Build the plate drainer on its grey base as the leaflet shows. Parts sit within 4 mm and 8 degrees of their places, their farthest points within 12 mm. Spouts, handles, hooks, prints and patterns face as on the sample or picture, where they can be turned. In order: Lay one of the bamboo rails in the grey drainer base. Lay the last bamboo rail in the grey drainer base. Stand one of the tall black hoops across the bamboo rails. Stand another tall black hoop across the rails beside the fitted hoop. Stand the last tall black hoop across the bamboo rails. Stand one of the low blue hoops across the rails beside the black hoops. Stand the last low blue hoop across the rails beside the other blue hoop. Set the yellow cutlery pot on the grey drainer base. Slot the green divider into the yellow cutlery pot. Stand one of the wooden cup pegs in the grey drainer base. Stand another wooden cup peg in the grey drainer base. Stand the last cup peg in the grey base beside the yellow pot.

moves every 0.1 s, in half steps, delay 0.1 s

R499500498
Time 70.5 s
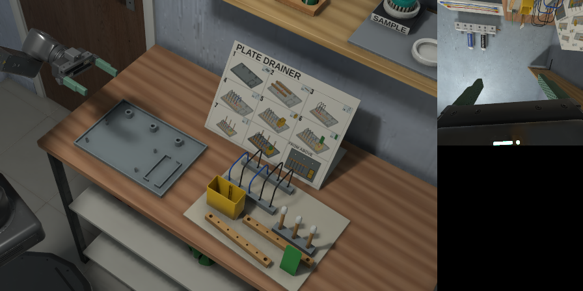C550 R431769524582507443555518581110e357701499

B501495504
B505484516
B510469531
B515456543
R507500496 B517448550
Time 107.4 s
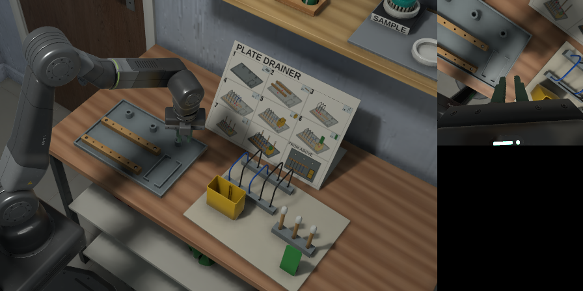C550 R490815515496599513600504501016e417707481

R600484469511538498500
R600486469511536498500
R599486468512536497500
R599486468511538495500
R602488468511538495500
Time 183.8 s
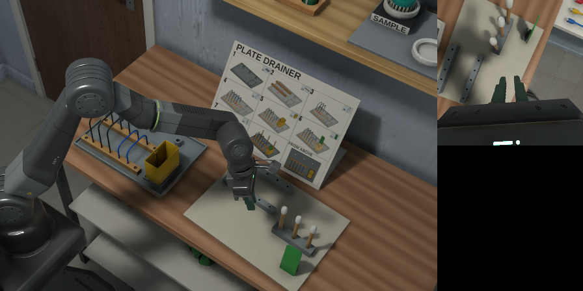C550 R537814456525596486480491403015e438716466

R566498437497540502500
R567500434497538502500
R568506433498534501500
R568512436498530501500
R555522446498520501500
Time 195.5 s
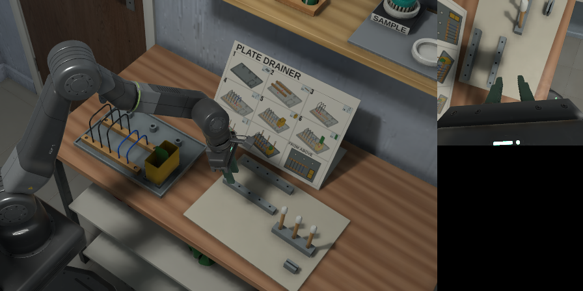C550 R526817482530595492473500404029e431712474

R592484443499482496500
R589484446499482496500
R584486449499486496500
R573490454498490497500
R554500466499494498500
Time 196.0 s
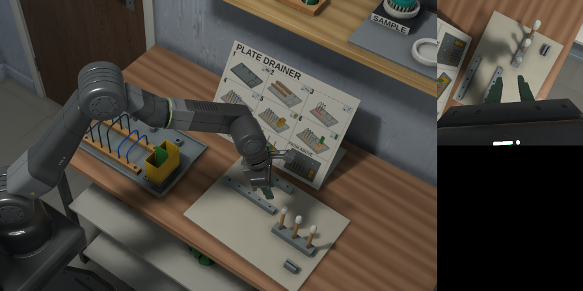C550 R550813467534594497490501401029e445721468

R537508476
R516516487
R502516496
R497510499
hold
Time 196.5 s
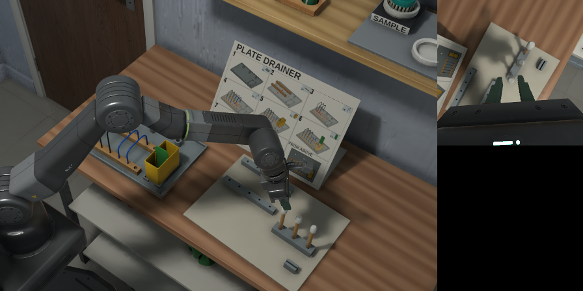C550 R560816462534594498492500400029e453728466

hold
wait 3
R496496501
hold
hold
hold
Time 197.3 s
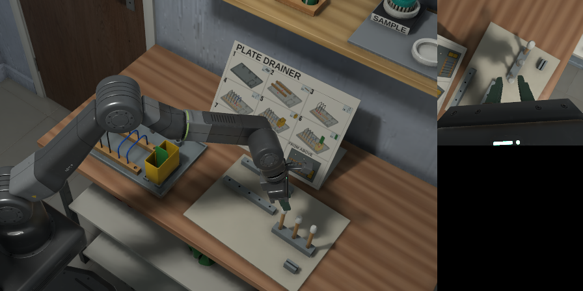C550 R559817462535594498492500400029e453728466

R497512499499498498500
R497526499
R498538501
R497542499
R497538499
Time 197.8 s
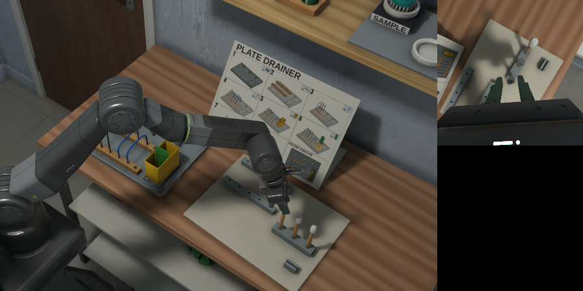C550 R559823462535594497493500400029e454729466

R497526499
R497512499
hold
hold
R497496499500498500471
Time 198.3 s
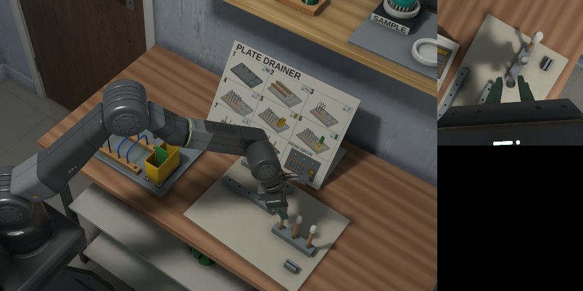C550 R559828462535594497493500400029e456731467

hold
hold
R497498499
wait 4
R497486499
R497474499
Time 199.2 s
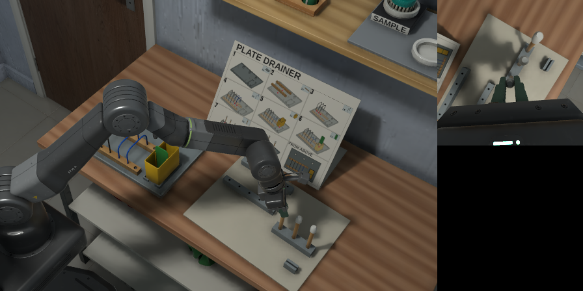C550 R559828462535594498494500400015e456731467

R497464499
R495460503
R483462514
R464468529
R444472549500496500500
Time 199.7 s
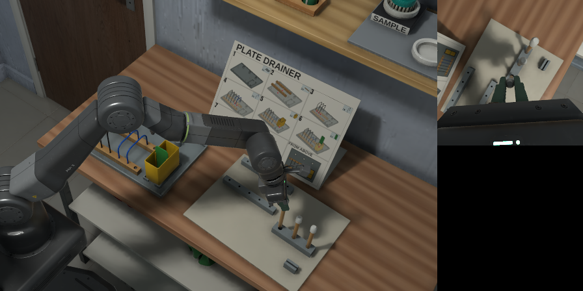C550 R558820463535594498494500400015e453728467

R426478566500492500500
R417482574500488500500
R416486575500484500500
R416490575501484502500
R416492575501482502500
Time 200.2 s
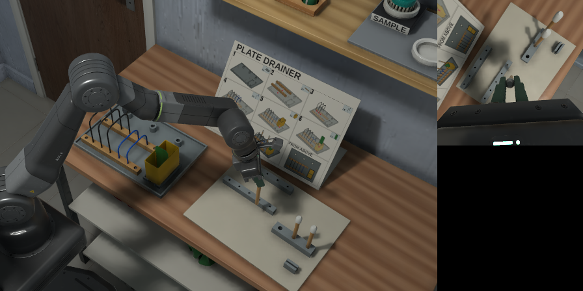C550 R540815480536593500502500400015e438716472

R414492577500482500500
R414492577500482500500
R414492577500482500500
R416494575501482502500
R414494577501482502500
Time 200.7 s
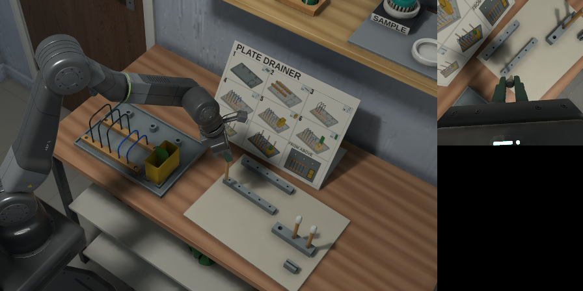C550 R515813502535593507520499402015e419707478

R415494578500482500500
R415496578500482500500
R416498575500482500500
R416496575503482501500
R416496575503482501500
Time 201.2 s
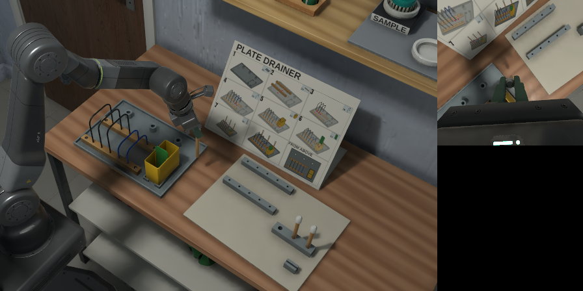C550 R495812521534594511534499406015e409704480

R416498575500482500500
R416500575500482500500
R415500578501482502500
R414498577501480502500
R416500575500480500500
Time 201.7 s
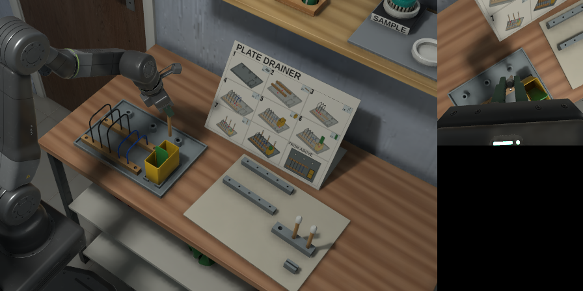C550 R473812542531593517549499413015e399702484

R416502575500482500500
R416504575501484502500
R417506574501484502500
R424508570500488500500
R430512564500492500500
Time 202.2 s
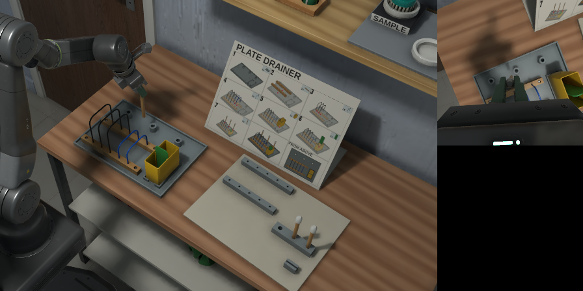C550 R451813562528594522563499422015e392703490

R446518548
R463522532503496501500
R481522515
R492518503
R499510498
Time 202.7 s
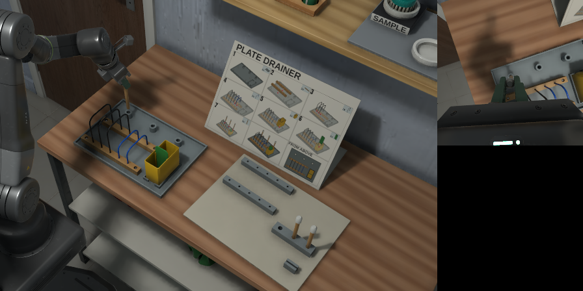C550 R438819574527593523566499425015e389705498

R501504497
hold
hold
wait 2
R502498496
hold
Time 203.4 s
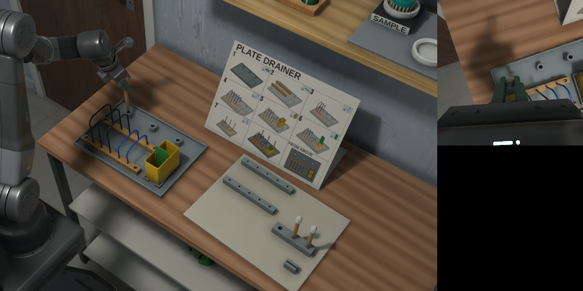C550 R438820574527593523566500425015e389706498

hold
R501500497
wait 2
R499500498
R499504498
R499508498
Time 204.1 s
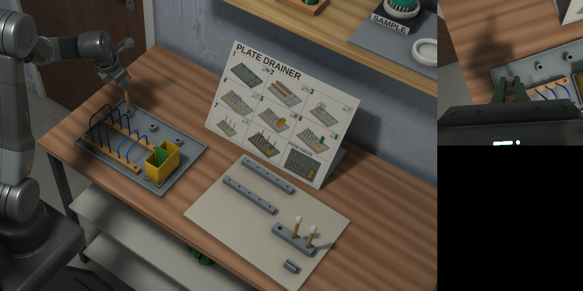C550 R438820573527593523566500425015e389706498

R499510498
R499510498
R499510498
R499508498
R499510498
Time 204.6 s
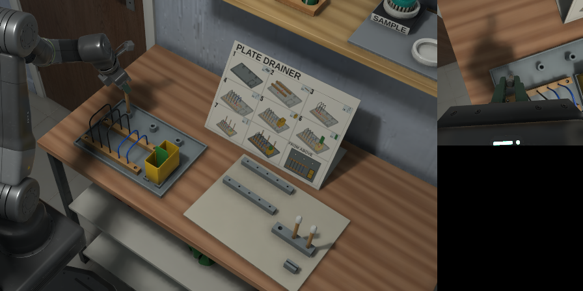C550 R438823574527593523566500425015e390707500

R499512498
R501512497
R501512497
R501512497
R501512497
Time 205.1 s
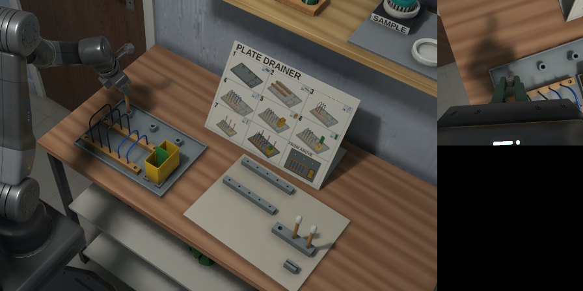C550 R438826573527593524566500425015e390707502

R501512497
R501512497
R501512497
R501510497
hold
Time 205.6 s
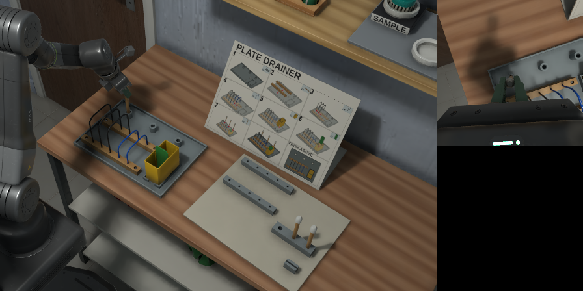C550 R438828573527593524566500425015e390708503

hold
R501506497
R501502497498502501510
hold
hold
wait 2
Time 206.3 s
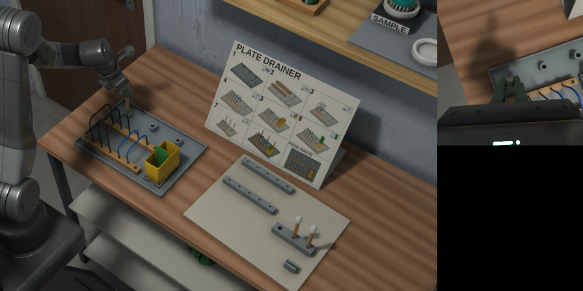C550 R438828573527593524566500425017e391708503

R499498498
hold
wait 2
R499486498
R499470498
R501456497
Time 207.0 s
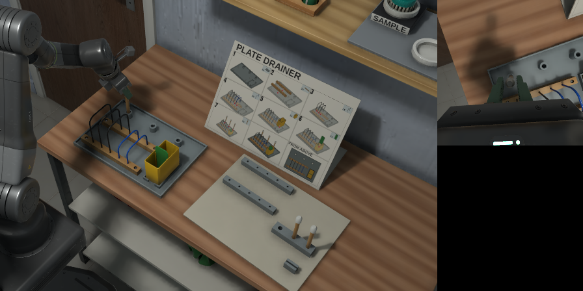C550 R438828573527594523566500425025e390708503

R502450496
R514456486
R529464471
R552474451500502500500
R569478435500504500500
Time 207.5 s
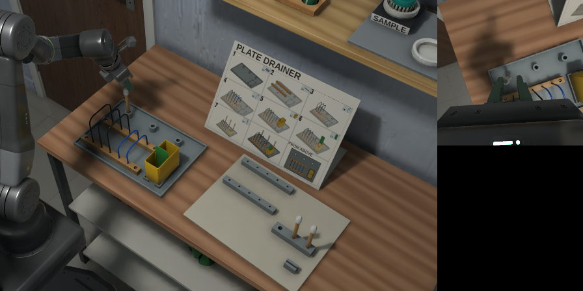C550 R441817571527594523566500425025e389704495

R580484425500506500500
R582486421499508498500
R582488421499512498500
R583490423500512500504
R583492423500512500500
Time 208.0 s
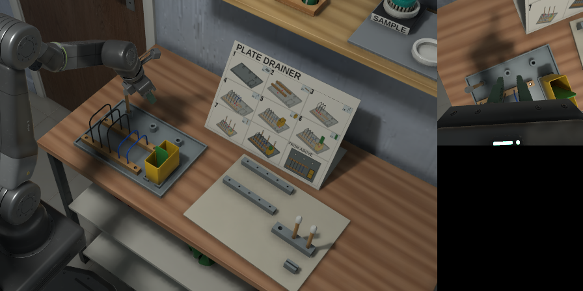C550 R462812552528594521561500421025e395702486

R582494421499512498500
R582492421499512498500
R583494423500512500500
R583494423500510500500
R583494423499510498500
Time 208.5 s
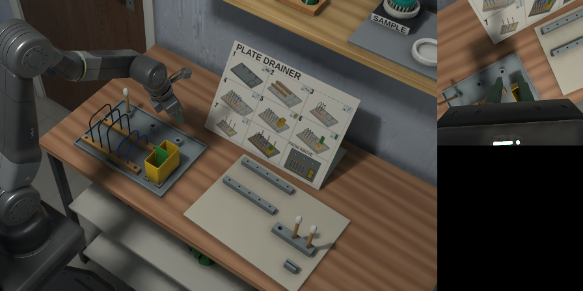C550 R484811532530594519552500415029e403702481

R582494421499512498500
R580496422499512498500
R583496423499512498500
R582496424500512500500
R580496422500512500500
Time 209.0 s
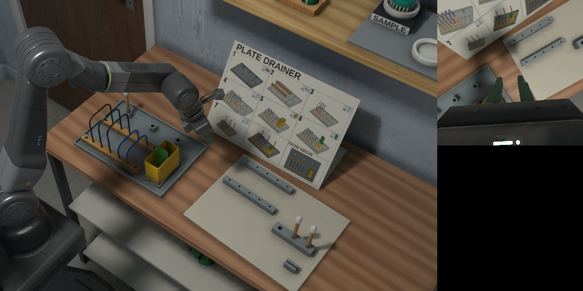C550 R507810511532594515543500410029e415705477

R580496422499512498500
R580498422499510498500
R582498424499510498500
R583498423500512500500
R580498422500512500500
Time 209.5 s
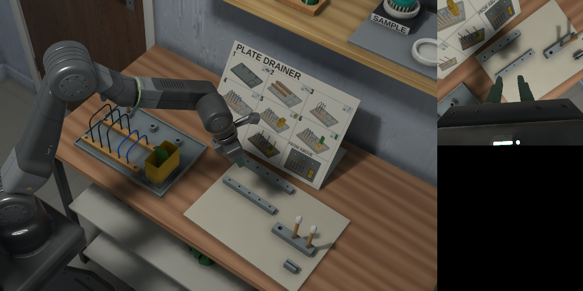C550 R530810491533594512534500406029e429711473

R580500422499512498500
R579500423499512498500
R580502425499510498500
R579504423502508499500
R575508428502508499500
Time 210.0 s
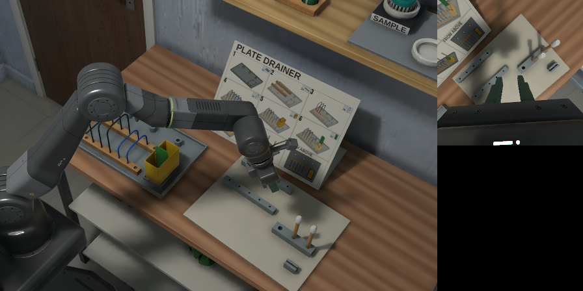C550 R552810470534594508524500403029e445721467

R568510436
R552514451499502498500
R534518465499502498500
R515520483
R503518493
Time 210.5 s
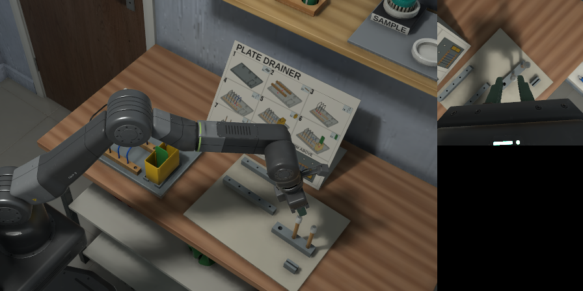C550 R568814455534594507520500402029e459734461

R497510499
hold
hold
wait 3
R496496501
hold
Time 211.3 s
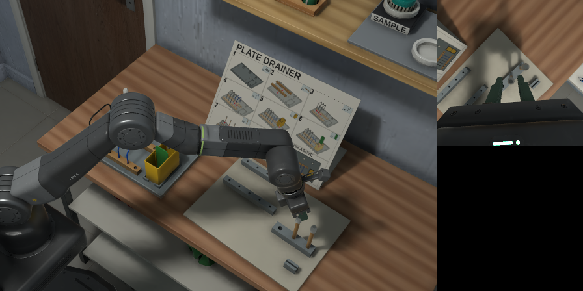C550 R569817455535594507520500402029e460735460

R496498501
hold
hold
R496510498
R496524498
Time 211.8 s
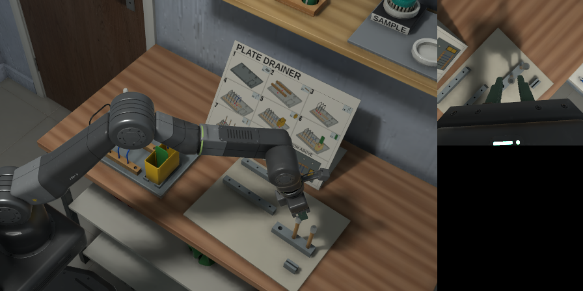C550 R569818455535593507520500402029e460735460

R496538498
R497544499
R497538499
R496526498
R496510498
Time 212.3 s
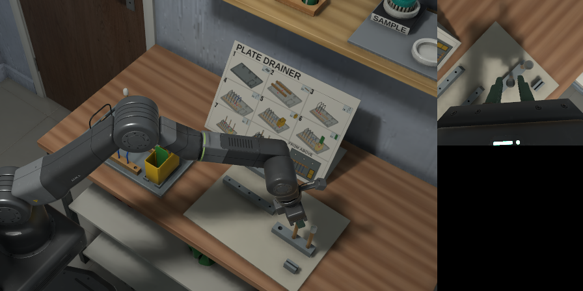C550 R569827455535594507520500402029e462738461

hold
hold
R498496501500500500471
hold
R497498499
hold
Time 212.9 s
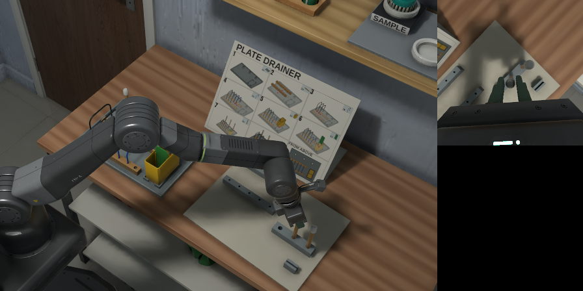C550 R569828455535594507520500402015e463738460

hold
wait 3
R497486499
R497474499
R497464499
R495462503
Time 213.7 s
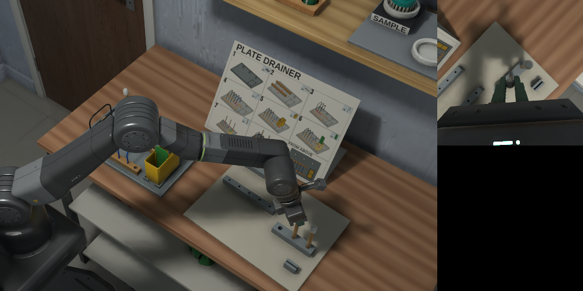C550 R569826454535594507520500402015e462737460

R483462514
R467466529500498500500
R444470549500496500500
R429476567500494500500
R420482575500492500500
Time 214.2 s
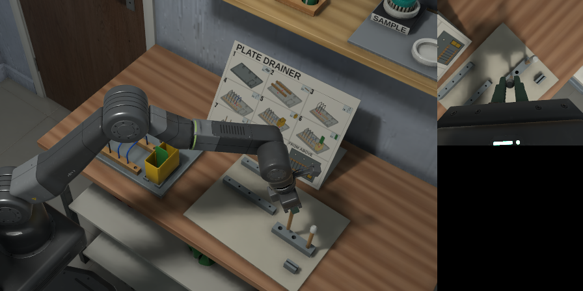C550 R562817461535594508521500402015e455730463

R418486576500490500500
R417490577500488500500
R417490577501486502500
R417492577501486502500
R417492577500488500500
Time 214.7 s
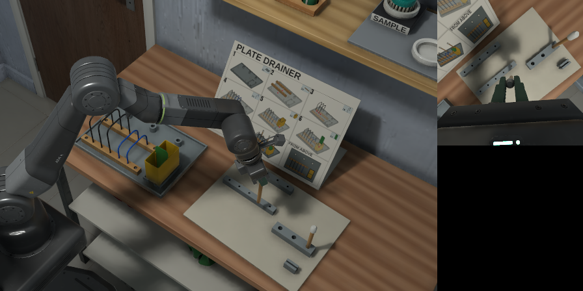C550 R541814481534593511530500405015e439717470

R417492577500488500500
R417492577500486500500
R417496577501486502500
R417496577501488502500
R418496576500488500500
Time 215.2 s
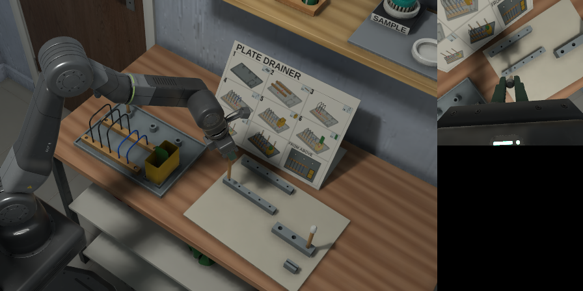C550 R520813501532593515542500409015e424709476

R418496576500488500500
R417496577501486502500
R417496577503486501500
R417498577502488499500
R417498577500488500500
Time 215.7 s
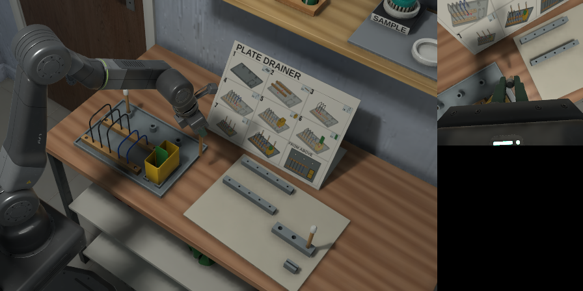C550 R498812522530593518552500414015e411704480

R417500577501486502500
R418502576501486502500
R418502576500488500500
R418504576500490500500
R422508571501492502500
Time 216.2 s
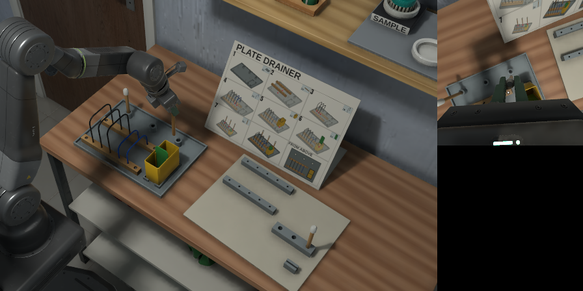C550 R476813543528594521561500421015e401703484

R431514563501492502500
R447520547
R463522532
R481522515
R493518504
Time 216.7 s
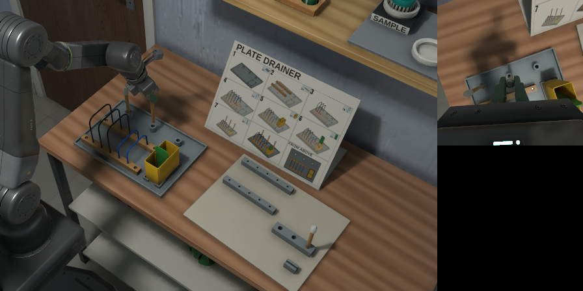C550 R460817558527594523565500424015e397704491

R500510500
hold
hold
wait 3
R501500497
hold
